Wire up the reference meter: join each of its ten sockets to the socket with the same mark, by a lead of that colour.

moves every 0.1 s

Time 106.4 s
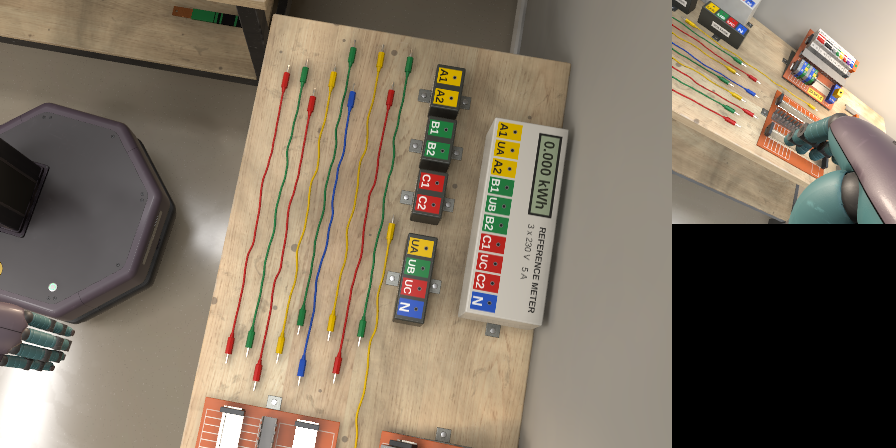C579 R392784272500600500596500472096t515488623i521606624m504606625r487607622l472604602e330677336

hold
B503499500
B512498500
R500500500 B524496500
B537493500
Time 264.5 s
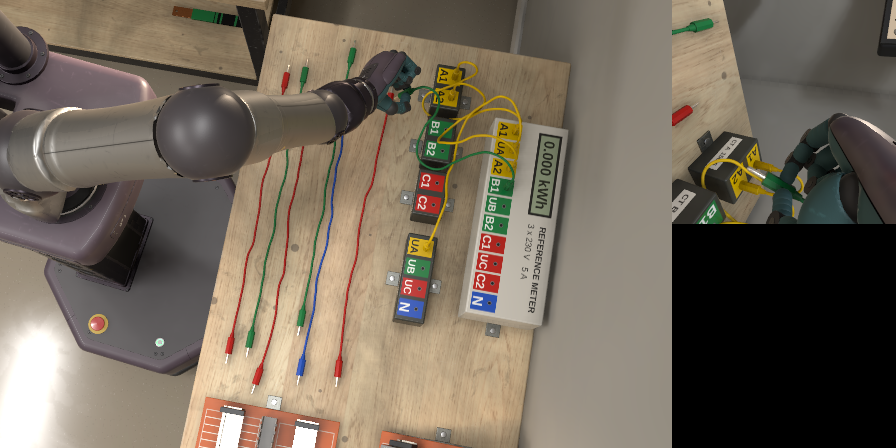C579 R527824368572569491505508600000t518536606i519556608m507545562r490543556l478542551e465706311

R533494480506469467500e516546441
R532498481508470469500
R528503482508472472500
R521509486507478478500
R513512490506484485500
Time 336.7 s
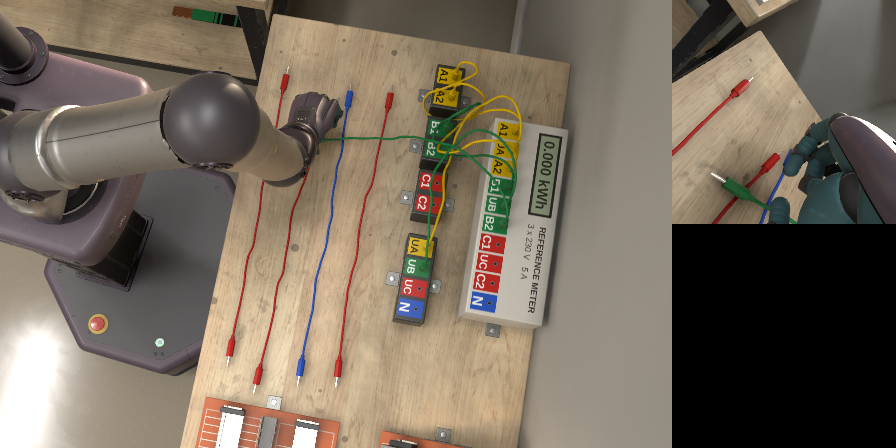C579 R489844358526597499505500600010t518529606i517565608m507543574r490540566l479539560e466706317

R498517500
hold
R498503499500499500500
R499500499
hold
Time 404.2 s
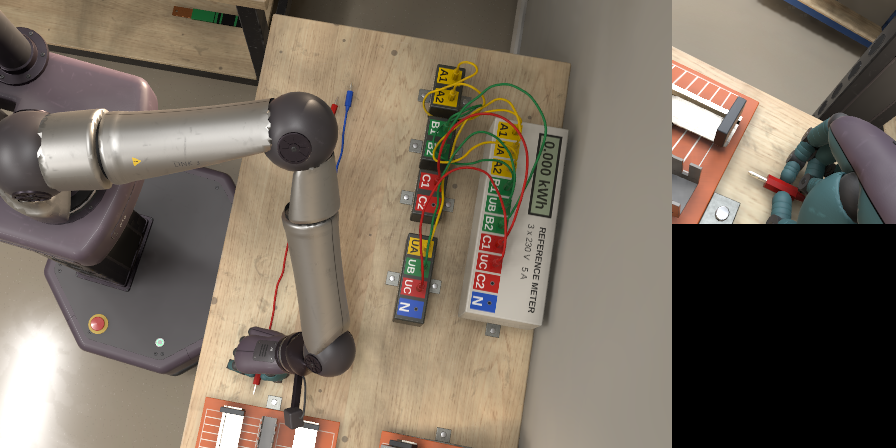C579 R463859257495598479403500524001t518534606i518557609m506544574r490540566l479539560e485751328

Rt502514492i503487491m500500497r500501498l500500498
Rt503523484i505479483r500500497
Rt504525483i506478482m500500497l501500497
R499498500t504526482i506476481m500500497r500500497
R499490500m500500497r500500497l501501498
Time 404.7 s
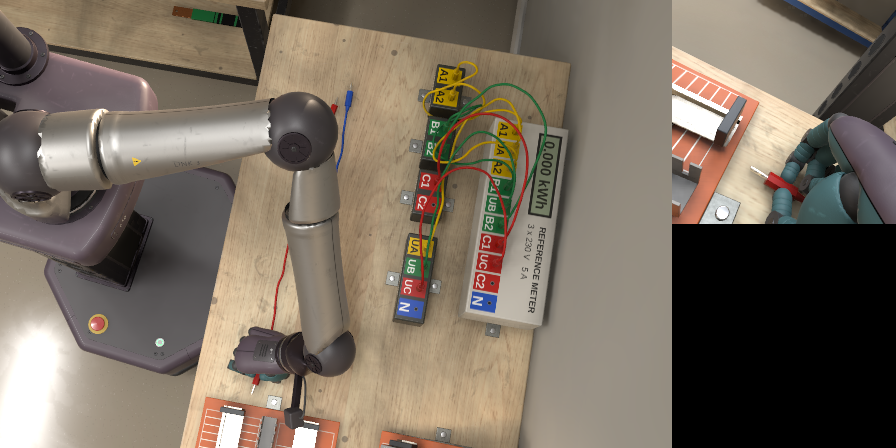C579 R463859257495598479403500524000t519536605i519556607m506544571r490540562l479539557e485751329

R499480500m500500497l501500498
R499473500i506475480m500500497r500500497l500500498
R498472500
R499479500t502524483i506475479m500500497r500501497l500500498
hold
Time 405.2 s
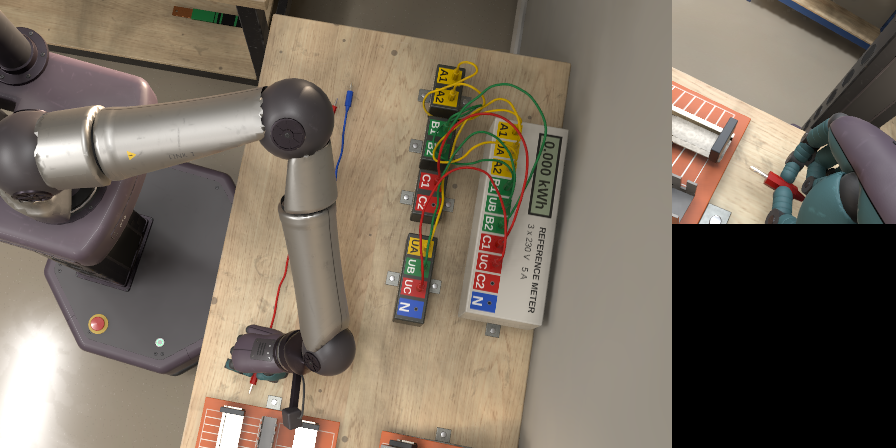C579 R463850257495598479403500524000t519537605i519556608m507544566r490540559l479540554e484744331

Rm500500497l500501498
R499499499
Rm500501498r499501499
hold
R500493500501502498500r500501499l500501499
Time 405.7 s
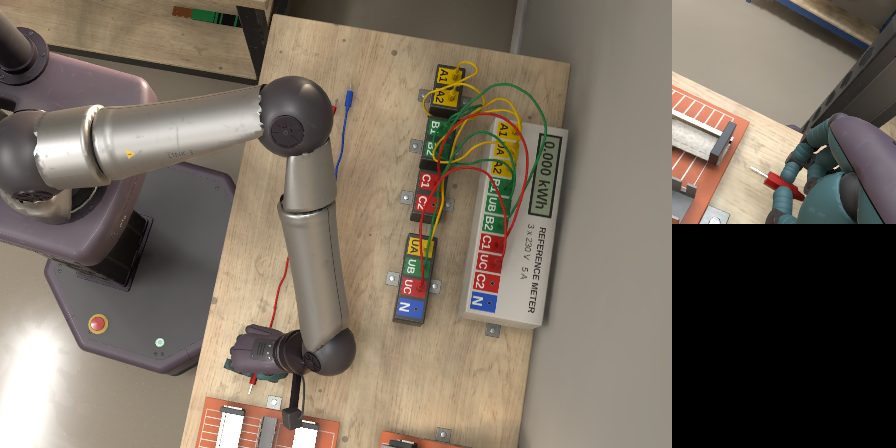C579 R463849257495598479403500524000t519537605i519556608m507545563r490542557l478541552e484744331

R502482501502505494500
R510468504504509489500
R521454508507513483500t502523483r499501499
R535448514511516478500
R549448518513517475500
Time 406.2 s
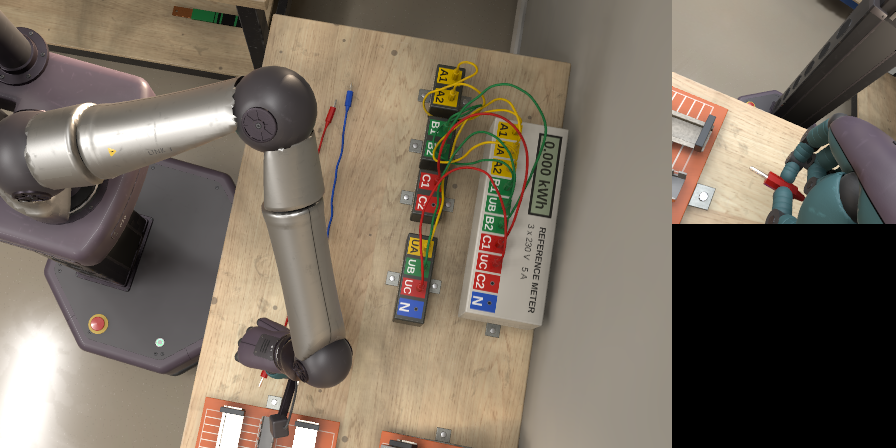C579 R472835260512598487409516539000t519537605i519556608m507545563r490543556l478542551e479729328

R558453522516518474500
R565458524518517474500
R568464526520516474500
R571469527521516475500
R572473528523515476500
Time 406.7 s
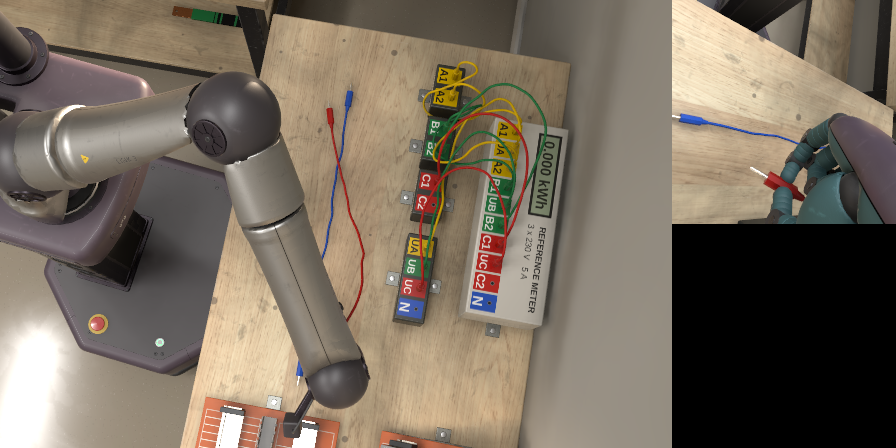C579 R500819270545589503431532565000t519537605i519556608m507545563r489543556l478542551e470712320

R574477528526514476500
R574481528528512476500
R575485528530511475500
R575489529531509474500
R576494529532506473500t502524484i506474478
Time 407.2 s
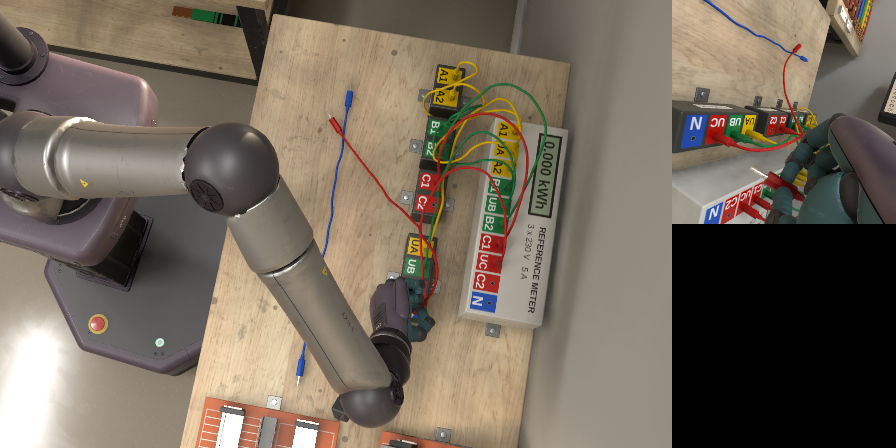C579 R533811282574563524453522586000t519537605i519556608m507545563r489543556l478542551e470714307

R574500529532503472500
R572508527531500471500
R560515523526499474500
R542521516519498480500
R523519510511498487500
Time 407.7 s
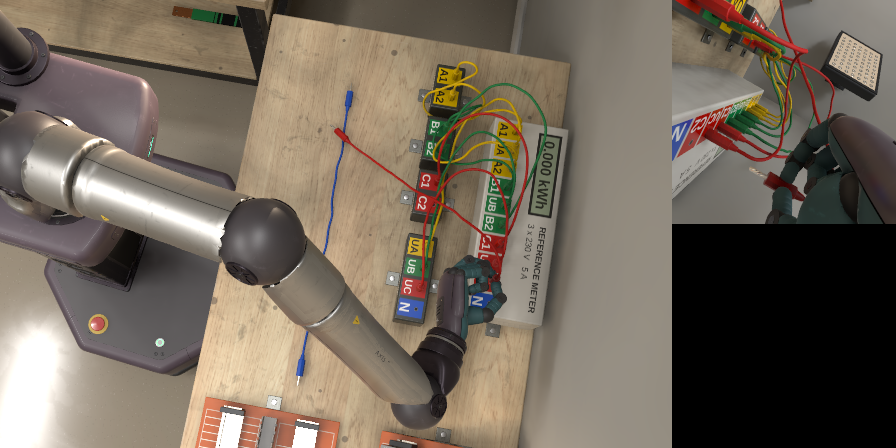C579 R558812291588525539458506590000t519537606i519556608m507545563r489543556l478542551e476737292

R510514505
R503507502502500497500
R500502501
hold
hold
R499504501
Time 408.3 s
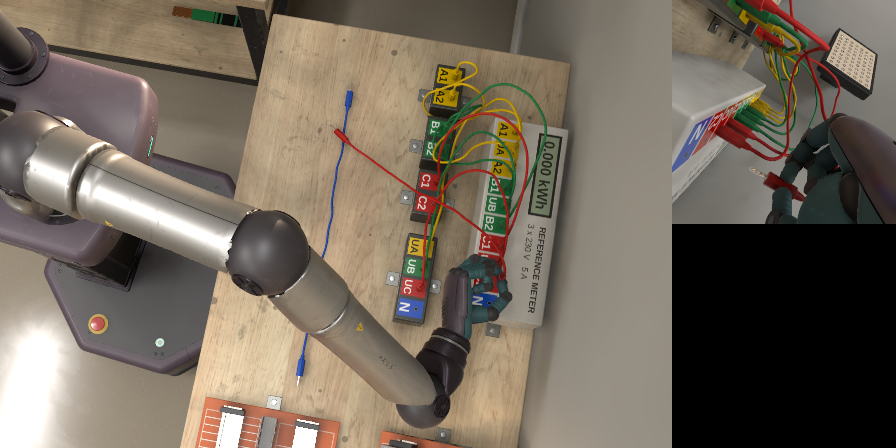C579 R561815292590518541458505590000t519537606i519556608m507545563r489543556l478542551e476743289

R499509501
R499518501499500500500
R499524501
R498525501499500501500
R498521501
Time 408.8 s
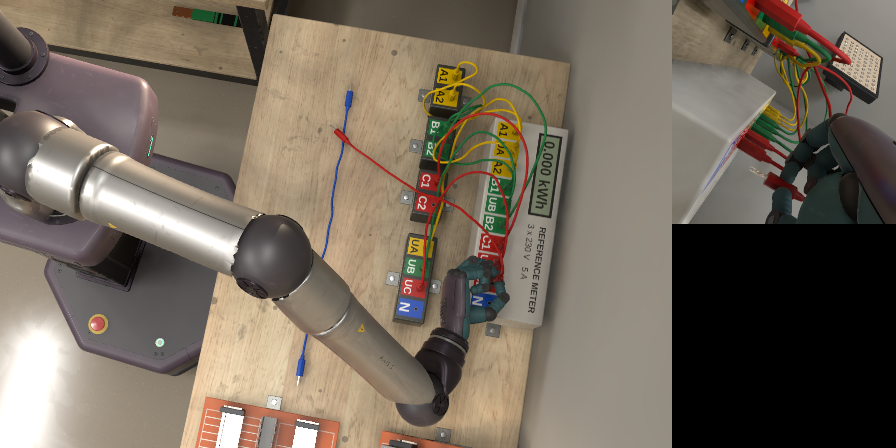C579 R561823293589518541458505590000t519537606i519556608m507545563r489543556l478542551e477749289

R499515500
R499511500
R499506500
hold
hold
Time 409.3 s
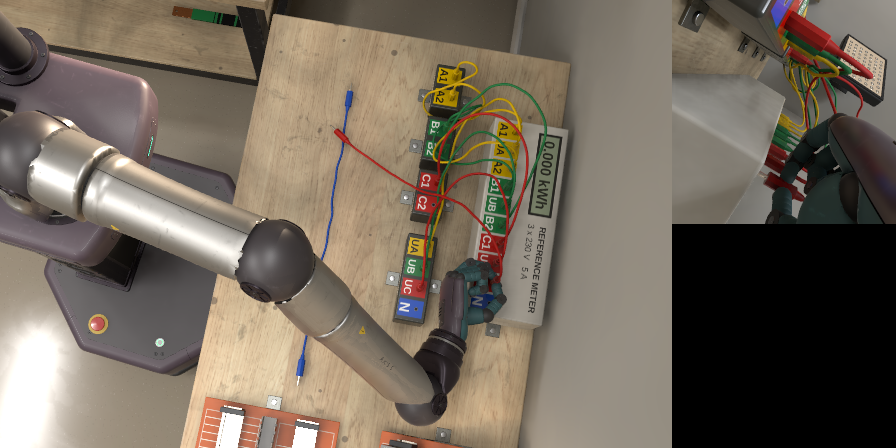C579 R561827293589519541458505590000t518537606i519556608m507545563r489543556l478542551e478752288

hold
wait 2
Ri506474477
hold
hold
R499500501
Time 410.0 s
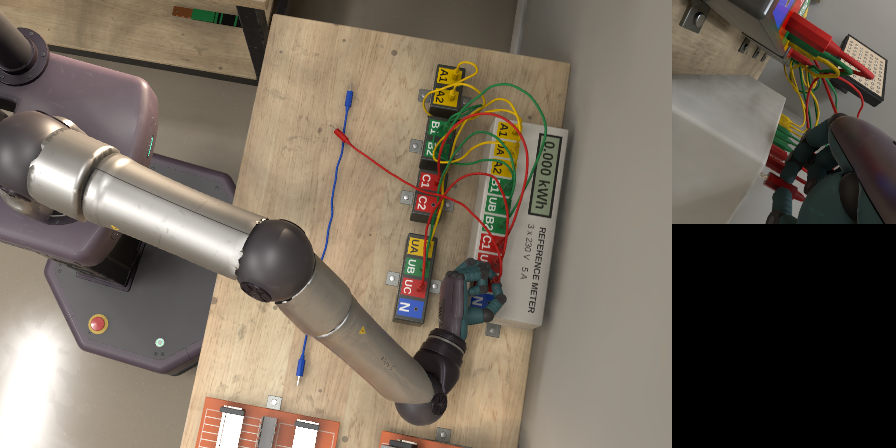C579 R561827293589519541458505590000t518537606i519556608m507545563r489543556l478542551e478752288

R499502501
R498506501
R498508501
R498510500
R498511500
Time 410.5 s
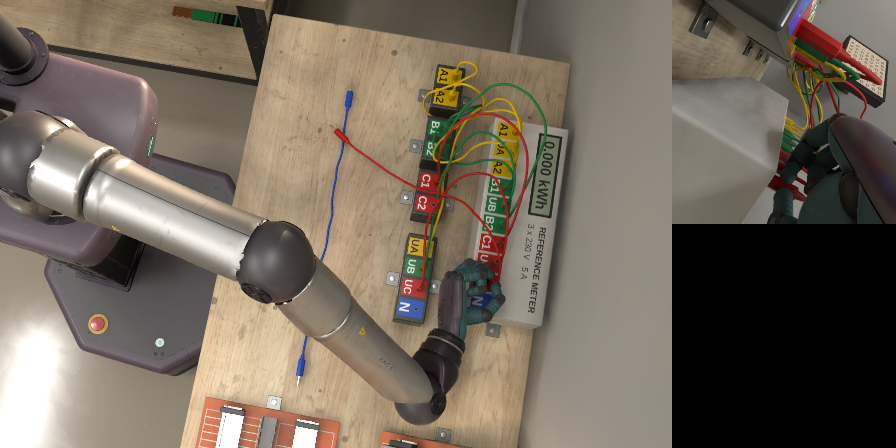C579 R560829293589519541458506590000t517537606i519556608m507545563r489543556l478542551e478754288

R498512501
R498514501
hold
hold
R498503501t505525481i506475479
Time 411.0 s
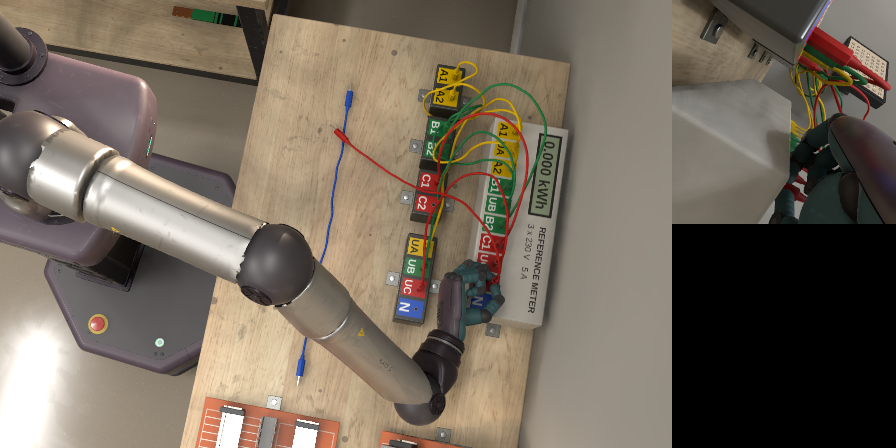C579 R560831293589518541457505590000t516537606i519556608m507545563r489543556l478542551e478757288

R499498501
R499496501
hold
hold
hold
Rt502514492i503485491
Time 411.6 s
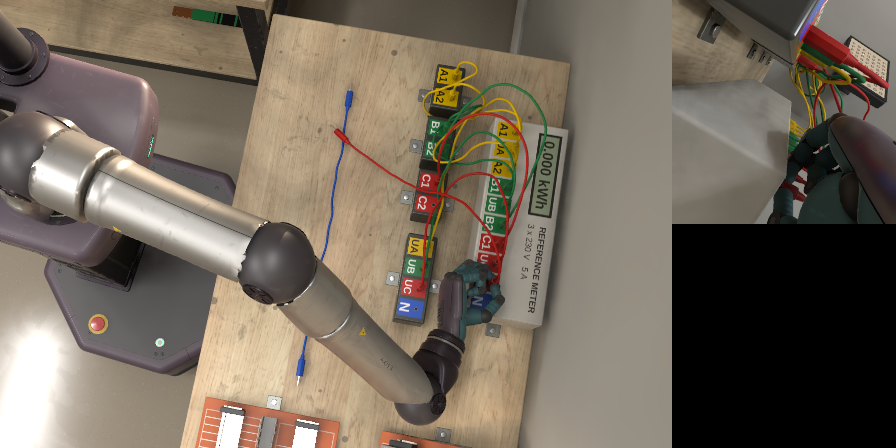C579 R560831293589519541458505590000t517537606i519556608m507545563r489543556l478542551e478755288

R498497500t499500500i500499500
Rt500498500i500502500
R497496500t500496500i500504500
R493486499501502501500t500493500i499509499m500499503r500499502l500499501
R486475499504505504500t500492501m500499507r500498506l500500503
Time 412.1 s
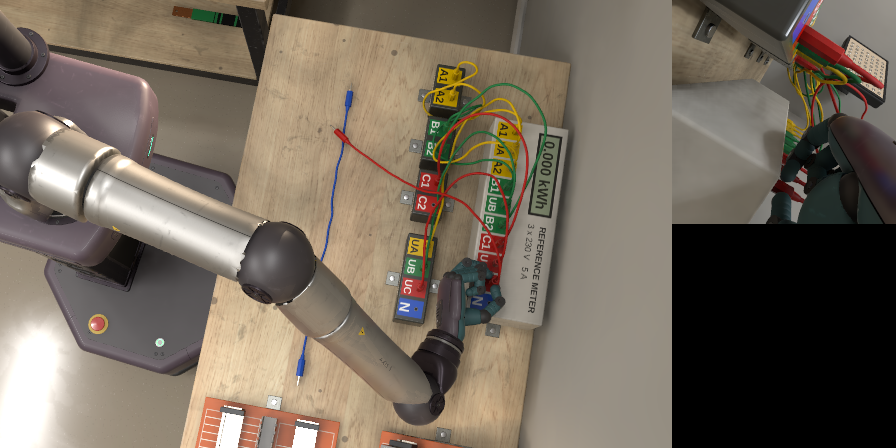C579 R560829293589519541458505591006t518532606i518561608m507545563r490542556l478541551e478754288

R474458504509511509500t500496500i499504499m500498507r500499504l500499503
R463447512515517514500t500500499m500499507r500499503l501497504
R453445526520523519500t500502499m500500505r500499505l501498505
R447451538524527524500
R445463551524530527500m500501502r500500504
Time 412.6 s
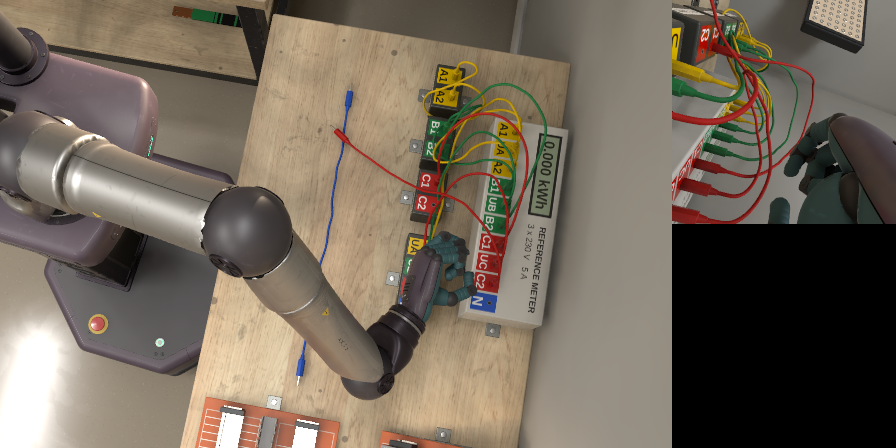C579 R546811298593530523483479596010t518529606i518565608m507543573r490540564l478539558e471724294

R444474558523531530500l501500502
R444486565519530531500
R444497567516528532500
R445507569511524532500
R447516569507521532500
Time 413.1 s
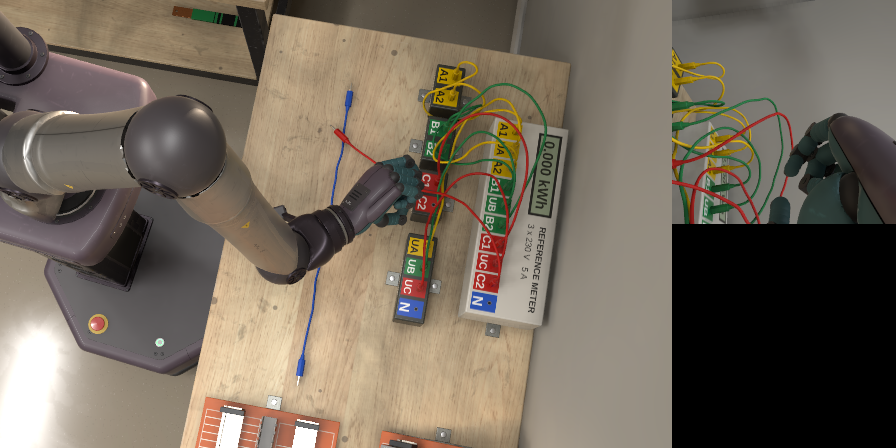C579 R525806324577564499536458583010t518529606i518565608m507544574r490540566l479539560e457698310

R450526567503517531500
R454534564500514530500
R459545559497511529500
R464553554496509528500
R470563545495507526500
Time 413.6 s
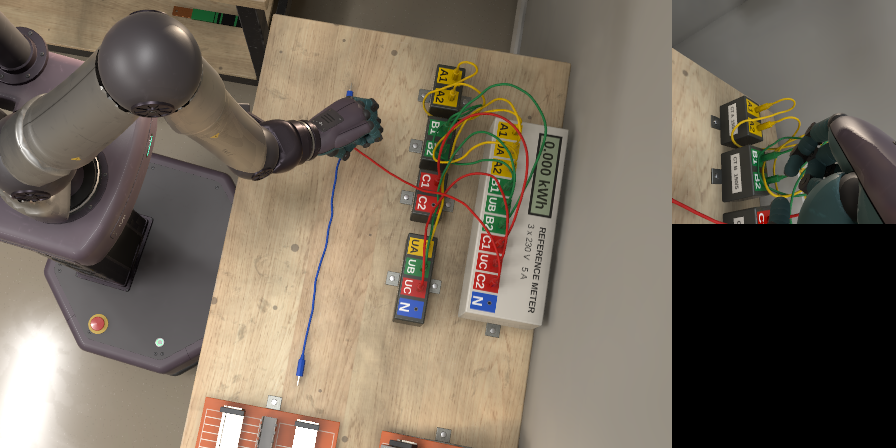C579 R506822349543590487566479572010t518529606i518565608m507544574r490540566l479539560e453694329

R477567534496506523500
R486562521496504517500
R492550511497502511500
R496531504499501506500
R498515501
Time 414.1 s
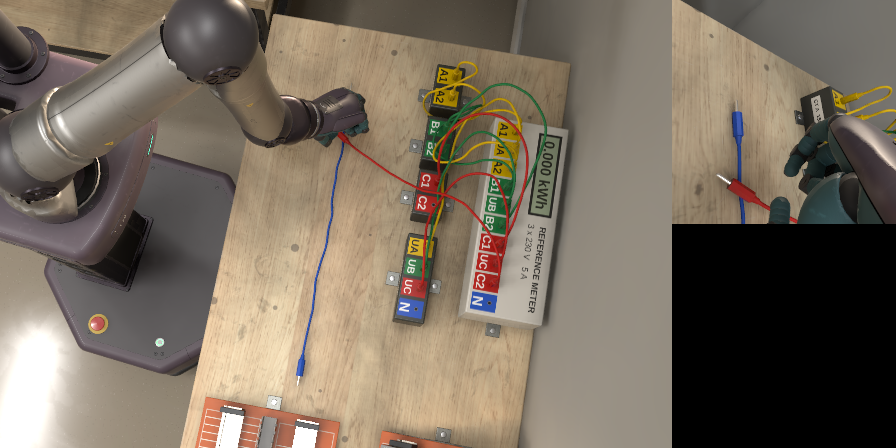C579 R499846359519596481573499569010t518529606i518565608m507544574r490540566l479539560e465708341

hold
R499500500500500500500
hold
hold
hold
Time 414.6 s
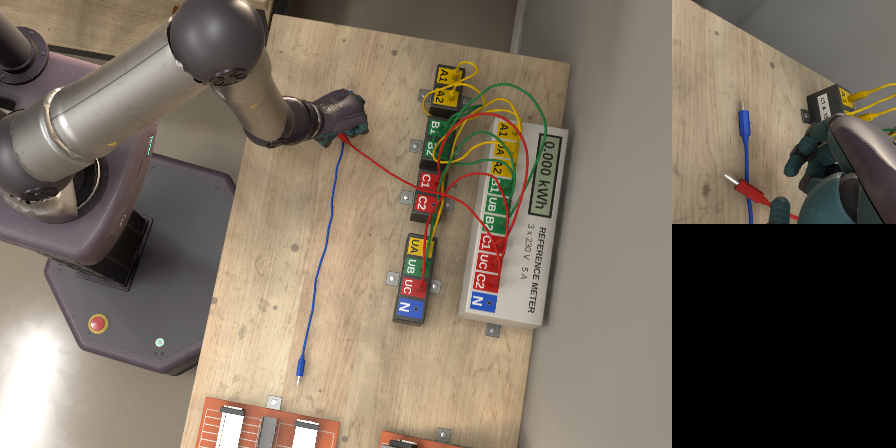C579 R499847359518596481573500569010t518529606i518565608m507544574r490540566l479539560e466709341

hold
hold
R499500498
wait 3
R499499499
hold
hold
R500503499504500504500
R500509499508499508500
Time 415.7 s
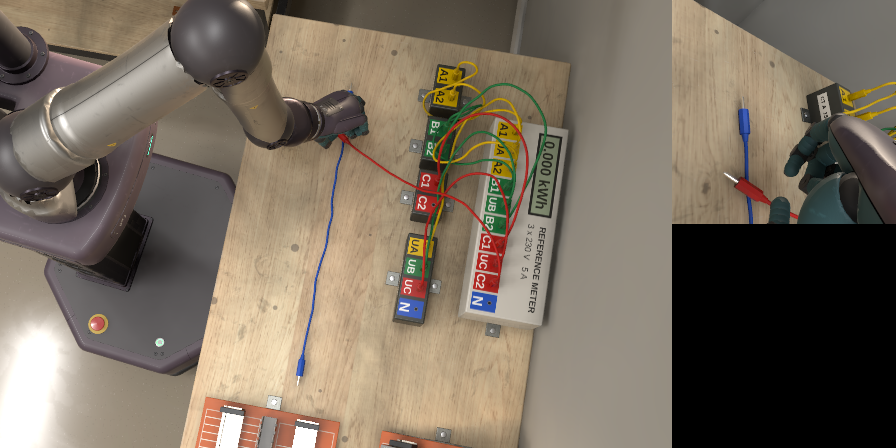C579 R499847359518597482573500569010t518529606i518565608m507544574r490540566l479539560e467709340

R501520498513499513500
R502527497516499516500
R502527497514499514500
R502522498510499509500t500504500i501495500
R500513500
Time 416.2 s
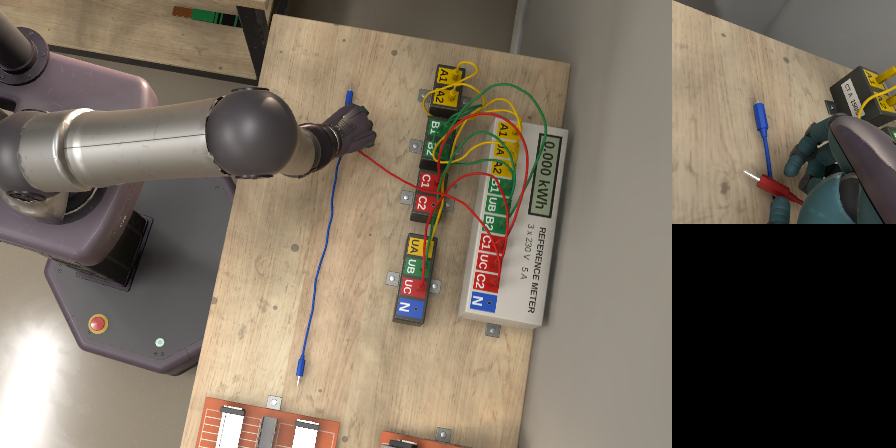C579 R500857359500600499572501570009t518530606i518564608m507544574r490540566l479539560e475720316

Rt500504500
R499502500i500495500
Rt500502500i500495500
Rt500502500i500495500
Rt501503498i501496498
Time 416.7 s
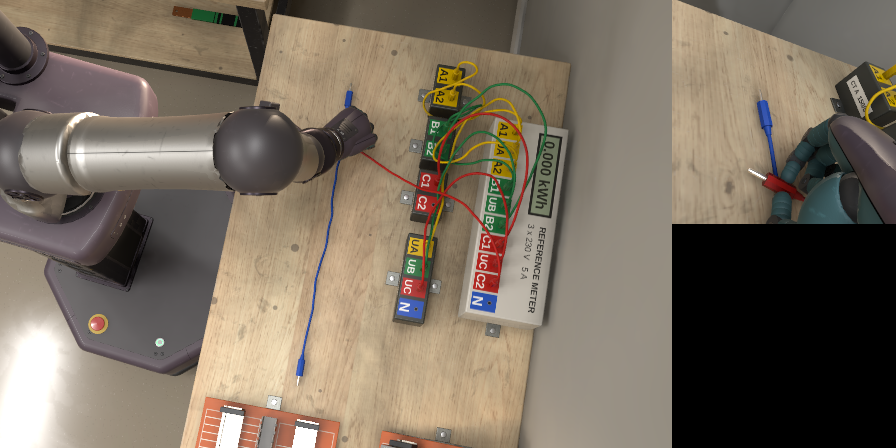C579 R500859359499600501571500570002t517534606i518557608m507544574r490540566l479539560e476722314

Rt502513492i503487491m500500498r500500498l500500498
Rt503523485i505480484m500500497r500500497
Rt503524483i505478482m500500497l501500497
R499497499t503525484i506476482m500500497r500500497l501501497
R499489499m500500497r500500497
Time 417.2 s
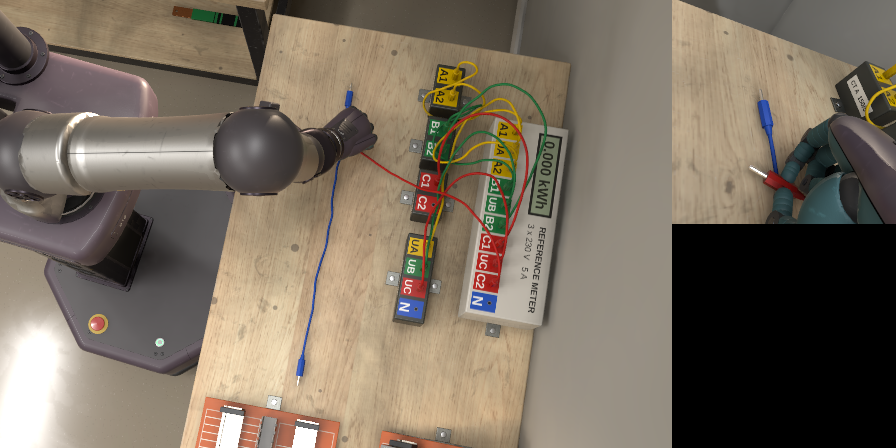C579 R500859359499600501571500570000t518537605i519556607m507544571r490540563l479539557e476722314

R499480499m500500497l500500498
R499473500t503525482i506476480m500500497r500501497l500500498
R499471500
R499478499m500500497r500501497l500501498
hold
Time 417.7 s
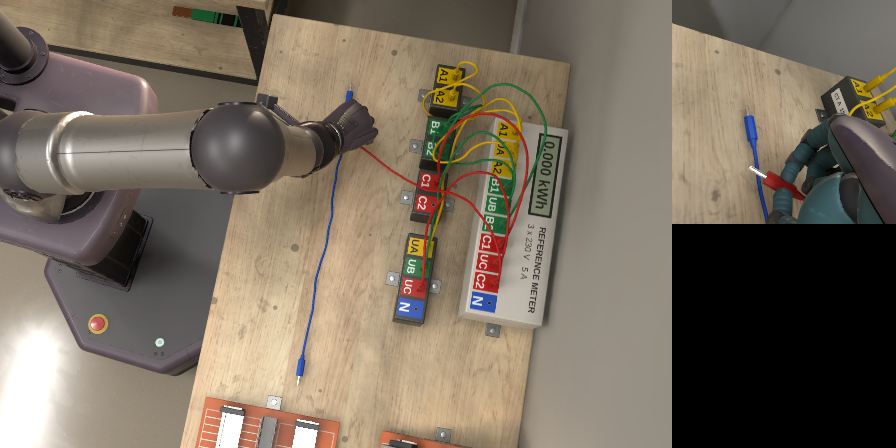C579 R500850359499600501571500570000t518537605i519556608m507544566r490541559l479540553e471714312

Rm500500497r500501498l500501498
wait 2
Rm500501499r500501499l500501499
hold
R499497499500499499500
R501488498499497496500
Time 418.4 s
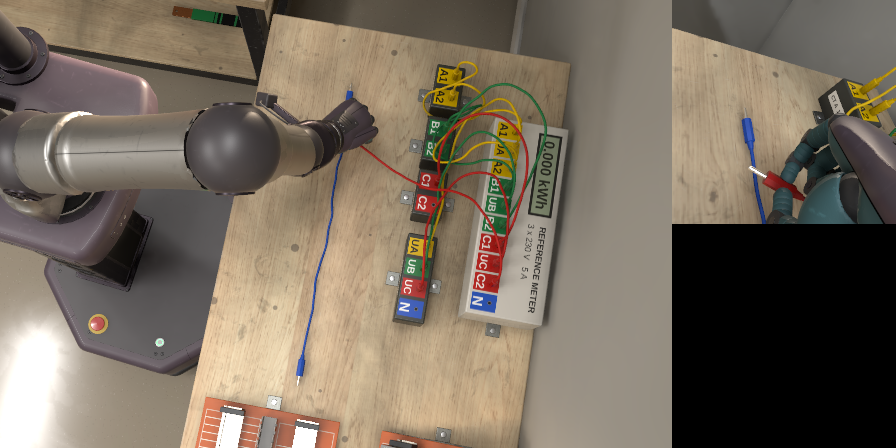C579 R500849359499600501571500570000t518537605i519556608m507545563r490542556l478542551e470713312

R505477494498493491500
R512465488496487482500
R520460480495480474500
R527461474493475467500
R531465470492473464500
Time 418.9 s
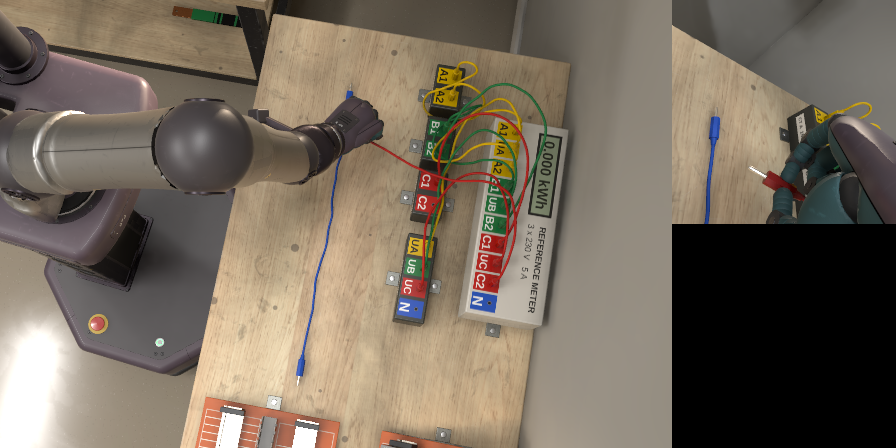C579 R507836354525597497554488583000t518537605i519556608m507545563r490542556l478542551e463705309

R533470468491473462500
R534474467491474462500
R535477466491475461500
R536481466491476460500
R535486466491478459500
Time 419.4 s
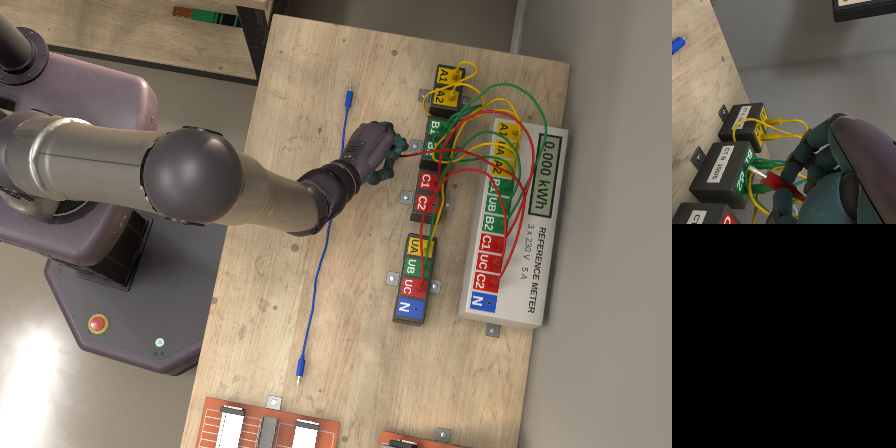C579 R523824340572570504511483598000t518537605i519556608m507545563r490542556l478542551e462706301

R535490466490479459500
R533496468490481459500
R530501471491484463500
R522508477494488471500
R515511485496492480500
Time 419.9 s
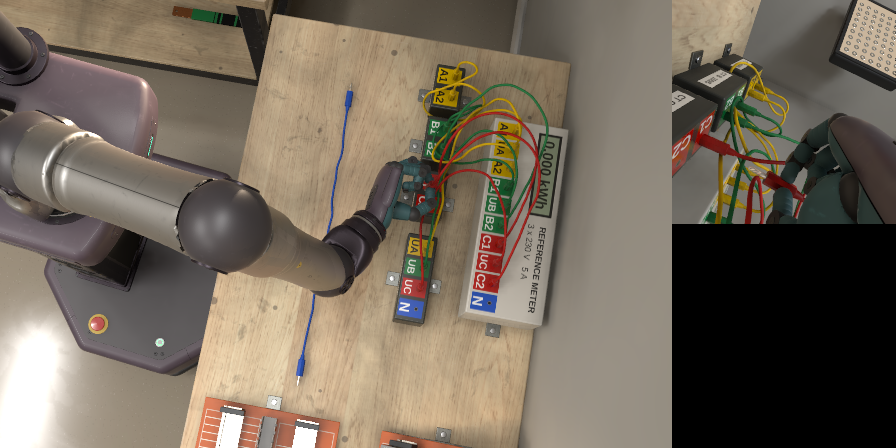C579 R537821328595525519480500598000t518537605i519556608m507545563r490542556l478542551e468721292

R507509492
R502505497
hold
Rt503524483i506475479
hold
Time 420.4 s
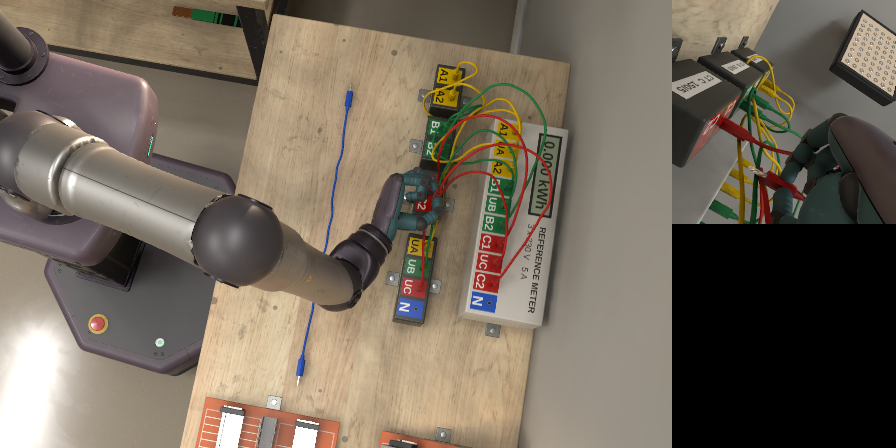C579 R539824326596517522477504597000t518537605i519556608m507545563r490542556l478542551e470726290

hold
hold
hold
hold
R500499500
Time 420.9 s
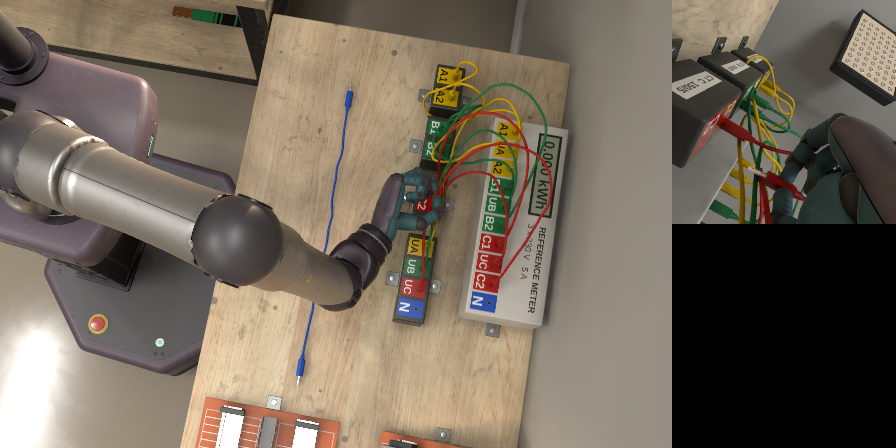C579 R539824326596517522477504597000t518537606i519556608m507545563r490542556l478542551e470726290

hold
hold
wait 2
R498499500
hold
R496499500
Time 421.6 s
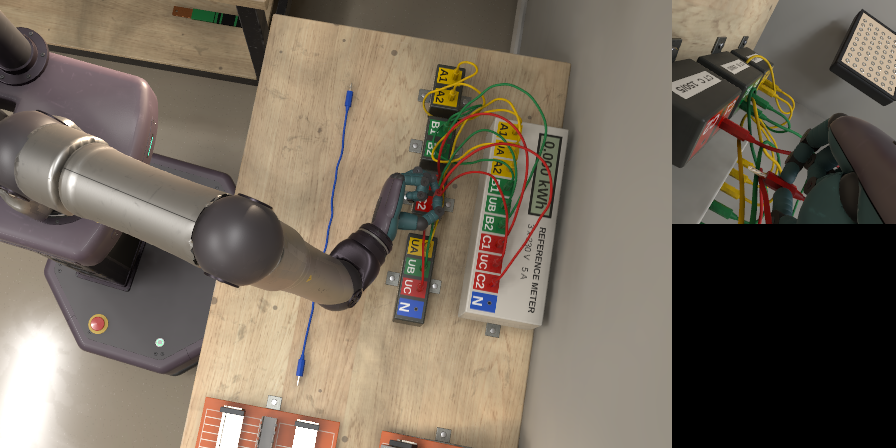C579 R539824327596517522477504597000t518537606i519556608m507545563r490542556l478542551e470726290

R492499501
R487501502
R481505503
R481511503
R487517501500500499500
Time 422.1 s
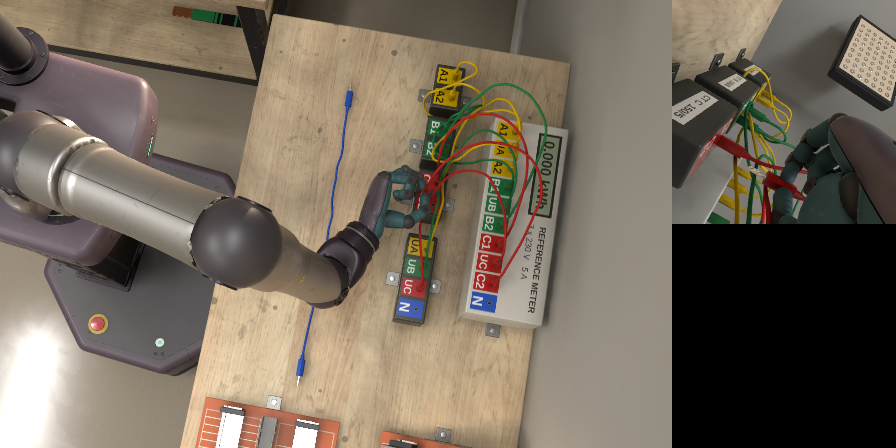C579 R534825328596517522477504597000t518537606i519556608m507545563r490542556l478542551e470726289

R497519499t503526481i506474479
R509517497
R515512497
R517507497
R513503498
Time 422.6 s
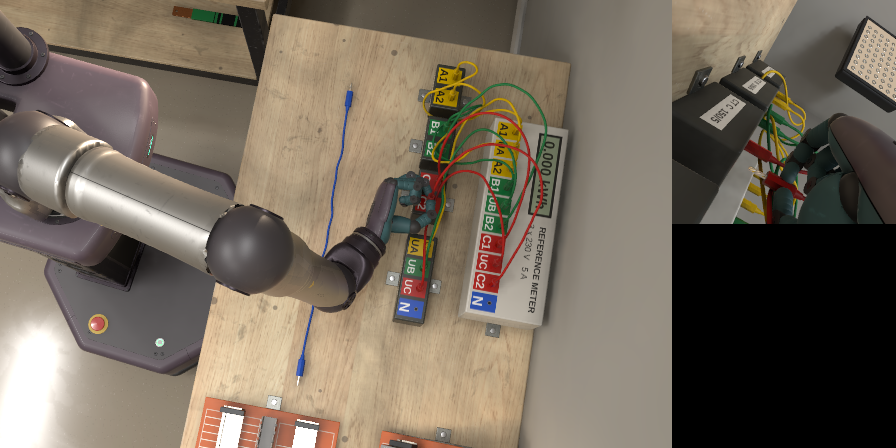C579 R538831327596516522477504597000t518537606i519556608m507545563r490542556l478542551e473733288

hold
hold
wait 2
R500502500
R500505499
R500508499500499500500
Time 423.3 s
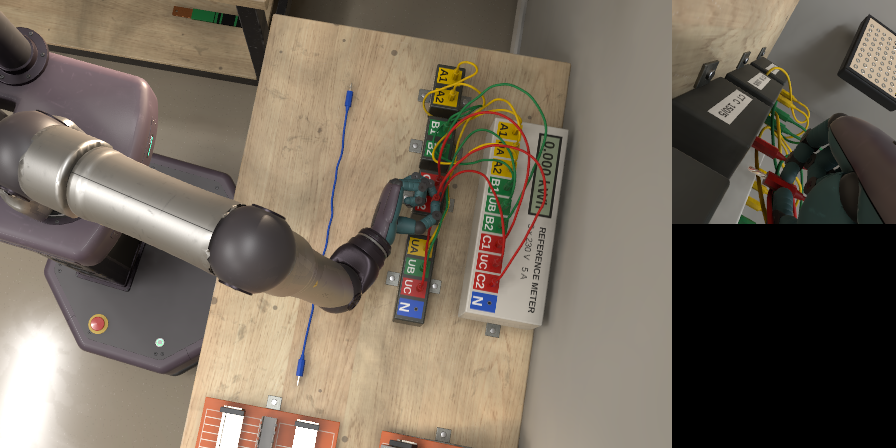C579 R539832327596516522477504597000t518537606i519556608m507545563r490542556l478542551e473734289

R499508499
R499506500
hold
hold
hold
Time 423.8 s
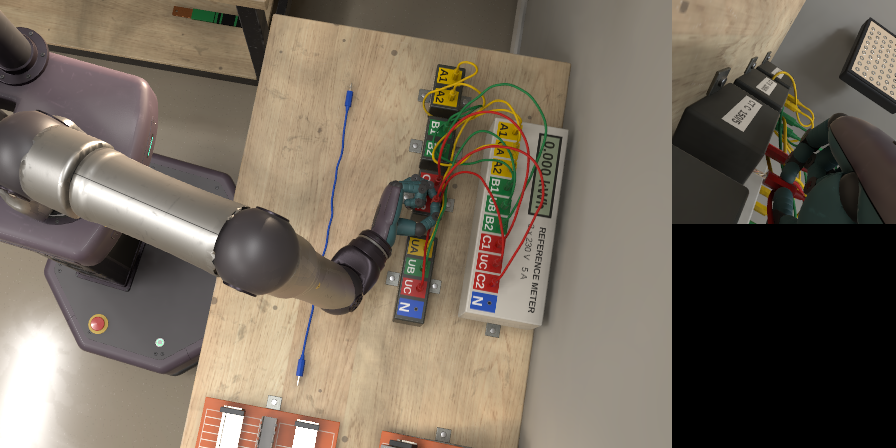C579 R539835327596516523476504597000t518537606i519556608m507545563r490542556l478542551e474737288

hold
hold
R499501499
R498504499
R498507499
R498509499
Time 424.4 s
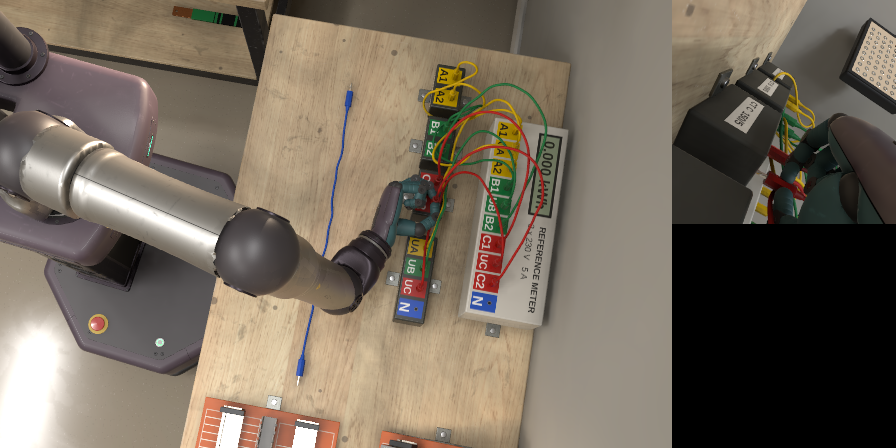C579 R539836327596516523476504597000t517537606i519556608m507545563r490542556l478542551e474738288

R498511499
R498513499
R498513499
R498514499
R498513499
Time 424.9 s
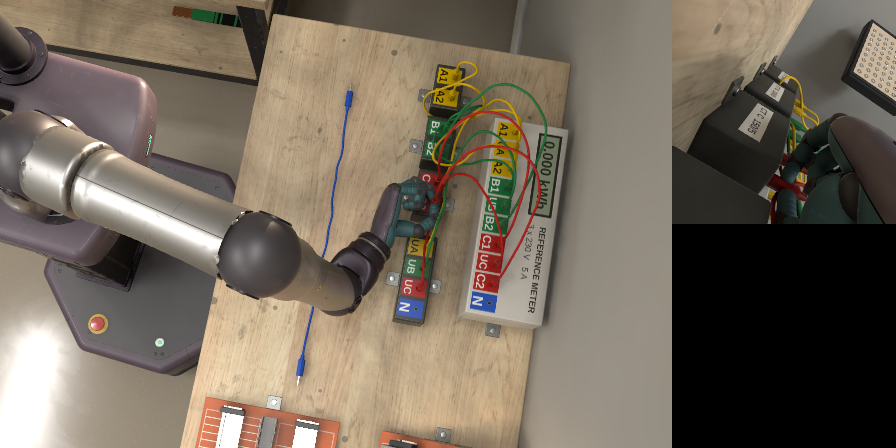C579 R539838327596516523476504597000t515537605i518557608m507545563r490542556l478542551e475741288

R498510499
R499501500
R499496500
R499495500
hold
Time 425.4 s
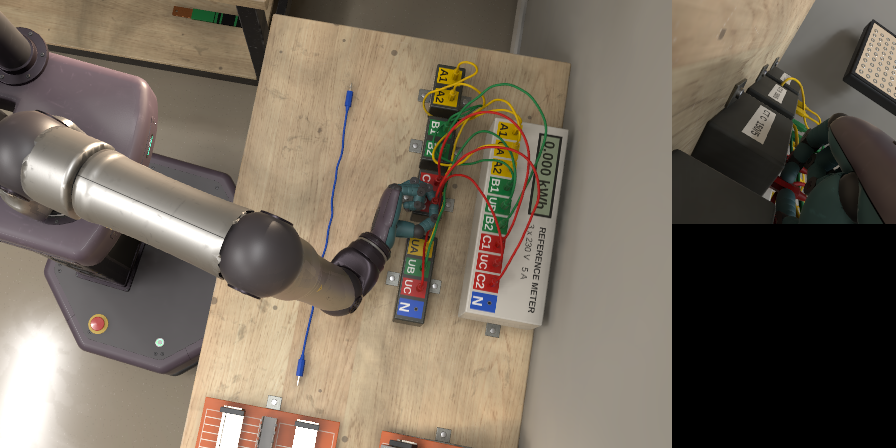C579 R539839326596517523476504597000t516537606i519556608m507545563r490542556l478542551e475740288

hold
hold
Rt505524483i506476481m500500501l500500501
R498497499t503513492i503487490m500499505r500498502
Rt501498499i500502498m500499509r500498507l500499504
R496497498t501492502i499508500m499501508r500498509l501498505
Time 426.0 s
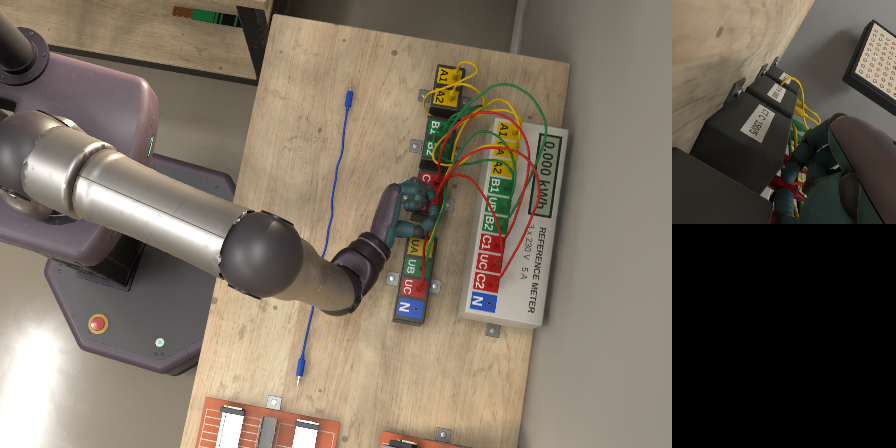C579 R539839326596516523476504597000t517536606i518557608m507544567r490541559l478541552e475740288

R489493495500499501500t500491502i499509499m499500506
R479490490499497504500t500492501i499508500r500501503
R467486479497493511500t500498500i500502500r500500502l500500502
R458485468494488518500t500501499m500500501r500500501
R455486459491483523500l500500502
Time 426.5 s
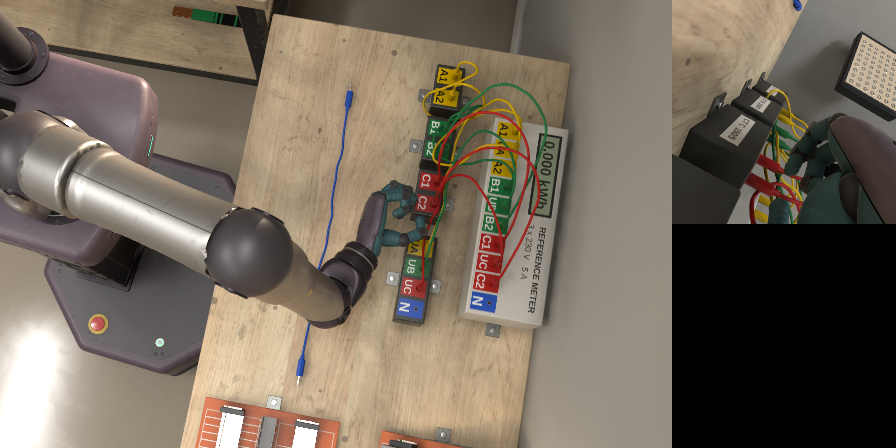C579 R530835321592526528470504595011t518529607i518566608m506544573r490540566l478540558e472732288

R456489454489481526500
R459493453487479528500
R462496454485479528500l501500501
R465499455482479527500
R467500455481479526500l500499501
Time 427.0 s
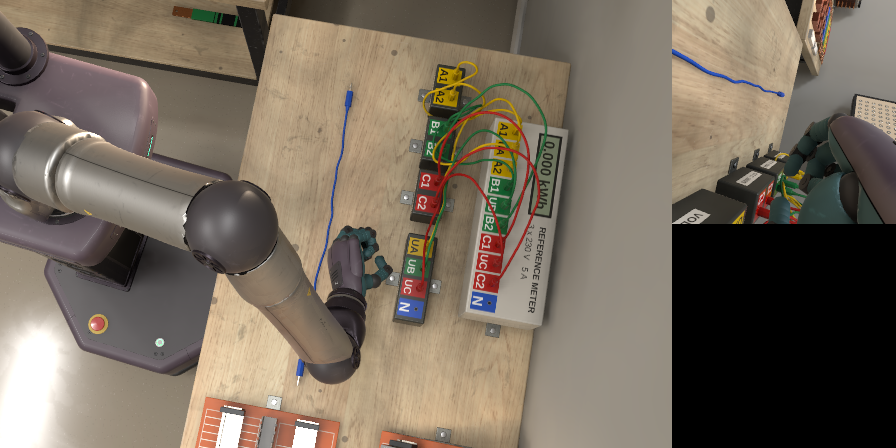C579 R512833304566562543443503582010t518530606i518565608m506544574r490540566l479540559e469721294

R469502456479478524500
R470503457478478523500
R471505458476478522500
R471506458475479520500
R472508458474478519500
